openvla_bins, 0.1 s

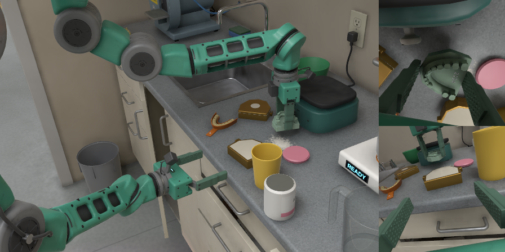R 54 103 1098, 85 -26 46, 52 42 -74, 104. L 276 -16 1210, 9 84 54, 12 53 -84, 67. Base. Camera 709, -9 -84 -54

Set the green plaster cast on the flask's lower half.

128 128 128 128 128 128 255 128 127 127 128 128 128 149 128 128 128
